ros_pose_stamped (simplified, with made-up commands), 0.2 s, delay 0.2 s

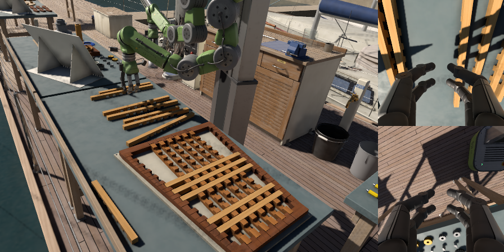R 215 -608 85, 0 0 -100, 0 100 0, 23, tips 18 -19 146, 18 19 146, -18 19 146, -18 -19 146. L 423 -25 72, 0 0 -100, -34 94 0, 22, tips 18 19 146, 18 -19 147, -18 -19 146, -18 19 147. Base. Camera 523 1213 633, -27 -81 -52, -96 28 7
right_pose: {position: {x: 0.2146, y: -0.6077, z: 0.0852}, orientation: {x: 0.000, y: 1.000, z: 0.000, w: 0.000}}
right_gripper: {position: 0.0228}
right_thumb: {thumb_x: 0.0184, thumb_y: -0.0193, thumb_z: 0.1464}
right_index: {index_x: 0.0184, index_y: 0.0195, index_z: 0.1465}
right_middle: {middle_x: -0.0184, middle_y: 0.0195, middle_z: 0.1465}
right_ring: {ring_x: -0.0184, ring_y: -0.0195, ring_z: 0.1465}
left_pose: {position: {x: 0.4231, y: -0.0255, z: 0.0722}, orientation: {x: 0.175, y: -0.985, z: -0.002, w: 0.001}}
left_gripper: {position: 0.0225}
left_thumb: {thumb_x: 0.0182, thumb_y: 0.0193, thumb_z: 0.1465}
left_index: {index_x: 0.0184, index_y: -0.0191, index_z: 0.1467}
left_middle: {middle_x: -0.0184, middle_y: -0.0193, middle_z: 0.1464}
left_ring: {ring_x: -0.0184, ring_y: 0.0192, ring_z: 0.1469}
base: {forward: 0.0000, left: 0.0000, turn_left: 0.000}

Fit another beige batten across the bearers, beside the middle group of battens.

right_pose: {position: {x: 0.2147, y: -0.6078, z: 0.0851}, orientation: {x: 0.000, y: 1.000, z: 0.000, w: 0.000}}
right_gripper: {position: 0.0226}
right_thumb: {thumb_x: 0.0184, thumb_y: -0.0195, thumb_z: 0.1472}
right_index: {index_x: 0.0184, index_y: 0.0190, index_z: 0.1469}
right_middle: {middle_x: -0.0184, middle_y: 0.0190, middle_z: 0.1469}
right_ring: {ring_x: -0.0184, ring_y: -0.0190, ring_z: 0.1469}
left_pose: {position: {x: 0.3958, y: -0.1244, z: 0.0671}, orientation: {x: 0.175, y: -0.985, z: 0.002, w: 0.002}}
left_gripper: {position: 0.0219}
left_thumb: {thumb_x: 0.0182, thumb_y: 0.0189, thumb_z: 0.1466}
left_index: {index_x: 0.0184, index_y: -0.0188, index_z: 0.1466}
left_middle: {middle_x: -0.0184, middle_y: -0.0196, middle_z: 0.1465}
left_ring: {ring_x: -0.0184, ring_y: 0.0191, ring_z: 0.1470}
base: {forward: 0.0001, left: 0.0001, turn_left: 0.000}
